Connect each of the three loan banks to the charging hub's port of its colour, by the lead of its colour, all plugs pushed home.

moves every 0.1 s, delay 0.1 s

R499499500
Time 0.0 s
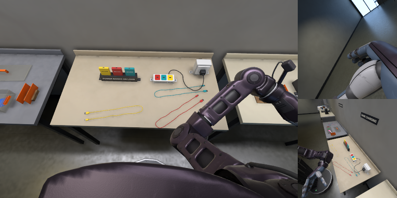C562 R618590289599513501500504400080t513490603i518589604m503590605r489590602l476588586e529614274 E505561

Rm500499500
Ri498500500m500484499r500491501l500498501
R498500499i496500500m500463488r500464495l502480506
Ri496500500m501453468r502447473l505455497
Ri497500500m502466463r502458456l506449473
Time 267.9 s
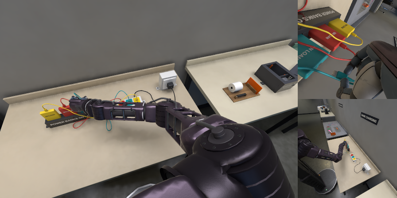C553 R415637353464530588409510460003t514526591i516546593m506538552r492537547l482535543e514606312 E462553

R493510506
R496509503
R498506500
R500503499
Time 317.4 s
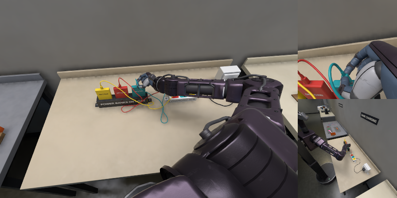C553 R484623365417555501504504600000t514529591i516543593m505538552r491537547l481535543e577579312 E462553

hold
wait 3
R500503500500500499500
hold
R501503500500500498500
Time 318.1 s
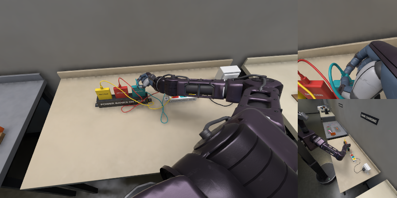C553 R484623365417556501504504600000t514529591i516543593m505538552r491537547l481535543e577578312 E462553

hold
R501504501500500498500
R501504500500500497500
R501504500500501497500
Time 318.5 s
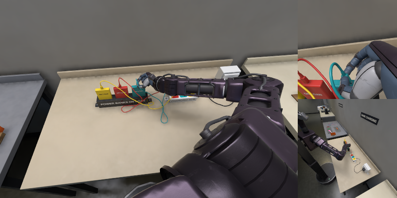C553 R485623365418557501504503600000t515529591i516543593m505538552r491537547l481535543e576577313 E462553

R501504500500501497500
R501504500500500497500
R500504500500500497500
R500504500500500497500
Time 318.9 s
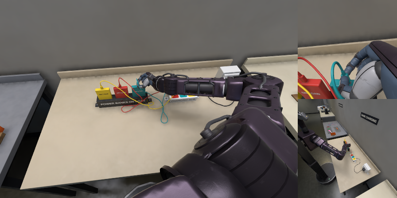C553 R485624365420560502504503600000t515529591i516543593m505538552r491537547l481535543e576577313 E462553

R501504500501500497500
R501504501500500497500
hold
hold
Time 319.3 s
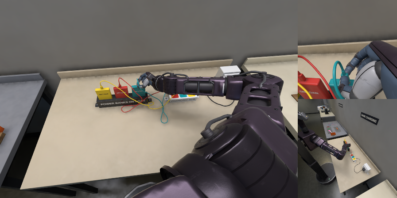C553 R485624365422563502504502600000t516529591i516543593m505538552r491537547l481535543e576576314 E462553

hold
hold
hold
hold
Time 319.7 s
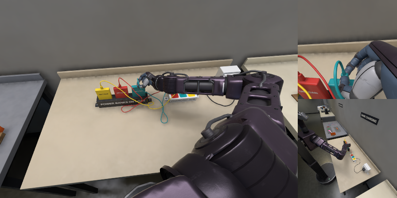C553 R485624365423563502504502600000t516529591i516543593m505538552r491537547l481535543e576576314 E462553

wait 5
R500504500
R499505500
R499506500
R499507500500500499500
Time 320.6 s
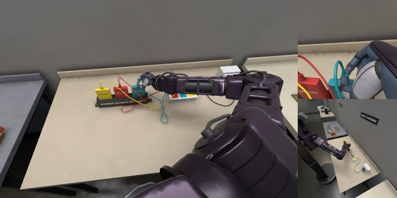C553 R485624365423563502504502600000t516529591i516543593m505538552r491537547l481535543e576576314 E462553

R499507500
R499508500
hold
R499506499
